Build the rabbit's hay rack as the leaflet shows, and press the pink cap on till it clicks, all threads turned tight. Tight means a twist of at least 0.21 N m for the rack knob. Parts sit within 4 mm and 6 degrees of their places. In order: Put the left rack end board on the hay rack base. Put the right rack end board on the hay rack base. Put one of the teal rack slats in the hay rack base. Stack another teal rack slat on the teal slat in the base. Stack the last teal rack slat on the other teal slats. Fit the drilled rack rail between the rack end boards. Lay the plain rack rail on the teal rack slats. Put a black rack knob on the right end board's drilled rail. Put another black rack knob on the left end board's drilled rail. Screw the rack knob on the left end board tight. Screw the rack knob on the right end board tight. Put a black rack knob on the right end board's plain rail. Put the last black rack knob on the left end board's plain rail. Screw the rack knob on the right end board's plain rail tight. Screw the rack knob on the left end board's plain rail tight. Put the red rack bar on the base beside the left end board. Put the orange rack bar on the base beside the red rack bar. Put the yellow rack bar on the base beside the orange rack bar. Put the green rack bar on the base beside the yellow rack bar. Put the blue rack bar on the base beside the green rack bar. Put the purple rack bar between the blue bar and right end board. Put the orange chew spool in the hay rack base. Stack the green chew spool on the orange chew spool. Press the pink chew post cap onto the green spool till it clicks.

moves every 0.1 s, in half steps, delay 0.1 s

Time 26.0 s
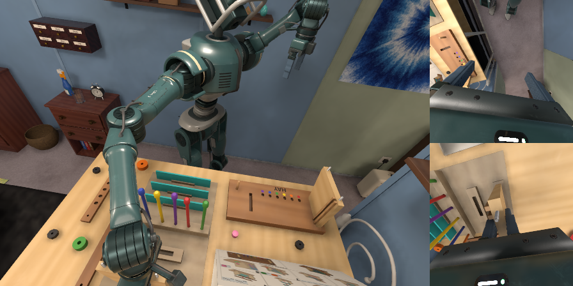C544 R474644279500600501486500401018e452586351 L587579441500600499562501579110e609534512

R500480500
R500464500
R500448503
R503440512
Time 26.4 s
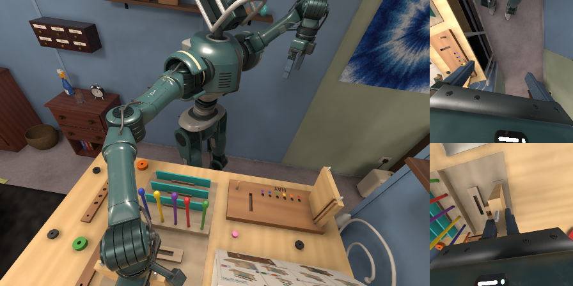C544 R474640279500600501486500401018e452585351 L587579440500600499562501579110e609534512

R506438528
R508448535
R506464528
R504480518
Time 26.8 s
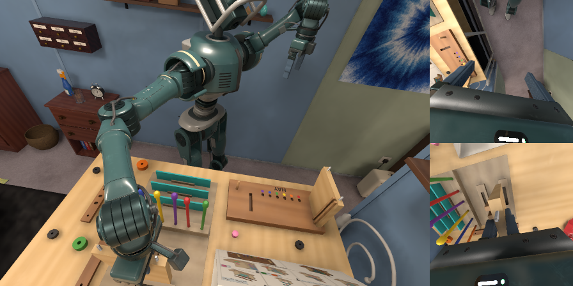C544 R475628284500600500486500401018e447583353 L587579440500600499562501579110e609534512

R504492508
hold
R500498500
hold
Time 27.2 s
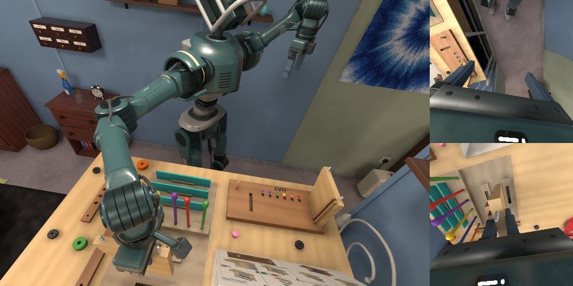C544 R475625287500600500486500401018e445583354 L587579440500600499562501579110e609534512

hold
B501501497
B503504489
B506508478
B508512468
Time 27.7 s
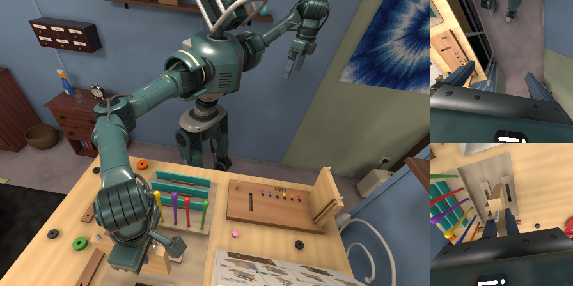C544 R472625288500600500483500401018e444583355 L587579439500600499564501577110e610534511

B511516457
B514520448
B516522440
B518524433
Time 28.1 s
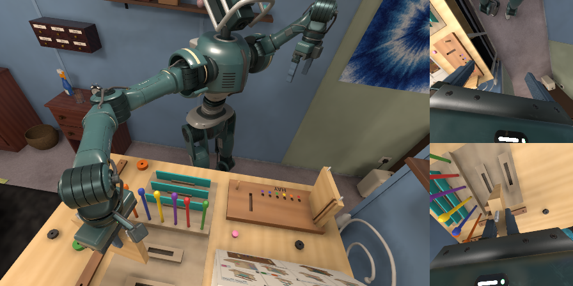C544 R458625295500600500472500404018e437583366 L589579432500600499572501569110e622534499

B519525429
B520527425
B520527424
B520527424
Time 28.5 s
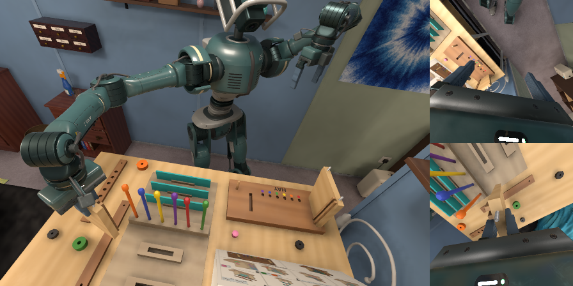C544 R433625313500600500452500412018e429583386 L592579417500600499586501552110e638534476

B520526427
B519525430
B517522436
B515520442
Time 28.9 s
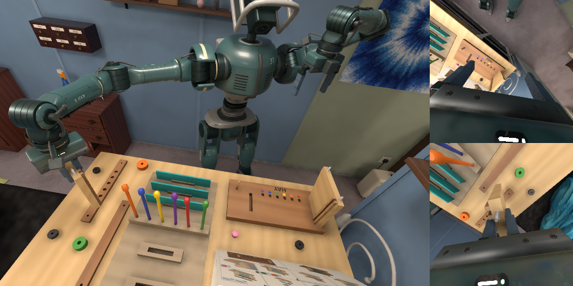C544 R413625336500600500433500426018e425583409 L591579402500600499595501531110e649534449

B512518452
B510515461
B507511471
B504506482
